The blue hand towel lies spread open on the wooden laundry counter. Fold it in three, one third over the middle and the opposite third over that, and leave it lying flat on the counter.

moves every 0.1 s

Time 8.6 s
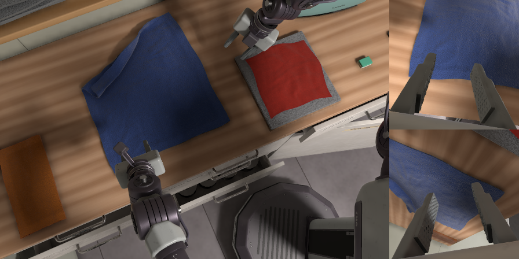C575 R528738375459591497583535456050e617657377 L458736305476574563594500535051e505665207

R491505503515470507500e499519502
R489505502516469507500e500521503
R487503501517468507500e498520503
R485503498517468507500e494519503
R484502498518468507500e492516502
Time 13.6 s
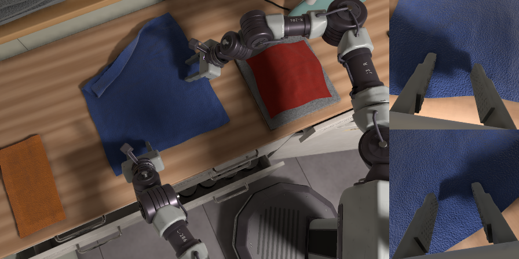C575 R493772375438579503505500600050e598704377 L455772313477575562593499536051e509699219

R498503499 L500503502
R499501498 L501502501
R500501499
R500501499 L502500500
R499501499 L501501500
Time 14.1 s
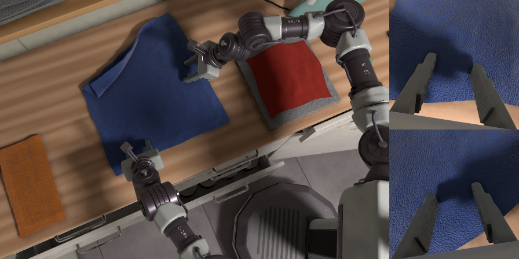C575 R492773375438579503505500600050e597705377 L455773314476575562593499536051e510700221

L501502500
R499501499 L501501500
L501500500
hold
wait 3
R500500499 L501500499
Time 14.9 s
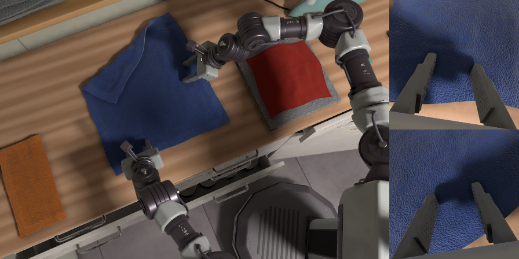C575 R491774375438579503505500600050e596706377 L454774315476574562593499536050e511701223

R499501499 L501501499
R499501499
R499501499 L501501499
hold
R500501499
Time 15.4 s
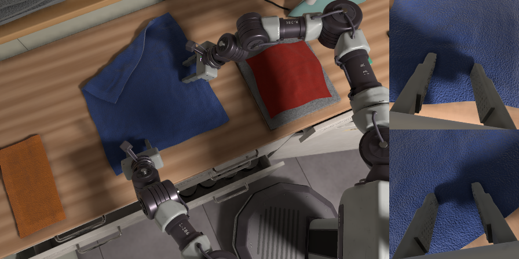C575 R491774375438579503505500600050e596706377 L454774315476574562593499536050e511702224

R500502499 L501502500
hold
hold
L502502499
R503502497 L505502498
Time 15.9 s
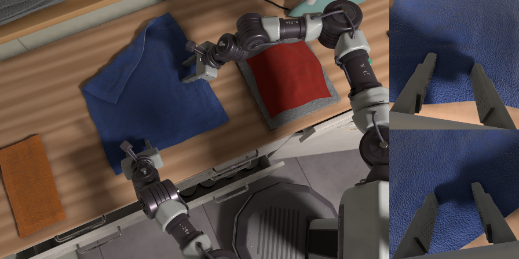C575 R491774375438578503505500600049e596706377 L454774315476574562593500536050e511702224

R507502496 L508502497
R513503493 L514503495
R520505490 L521505493
R523508489 L525506493
R523510489 L525508493
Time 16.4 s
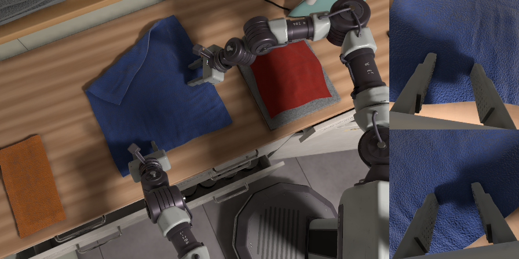C575 R496774372437578504505499600049e601704378 L460774313475574563593500537050e508700216

R523512489 L524510493
R524514489 L524511493
R525517489 L525513493498501499500
R526518489 L525514493
R527520489 L525515493
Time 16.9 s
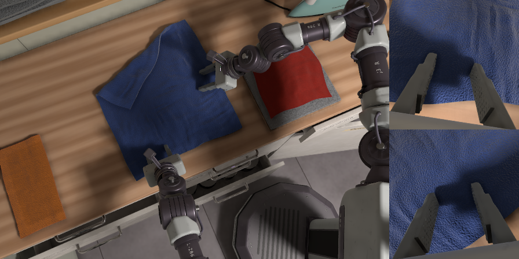C575 R505774367435576504506500600049e609700378 L470774310474572564593501537050e506699209

R526522489 L524516493
R523523490 L521517494
R521523492 L517518495
L512518496
R513523497
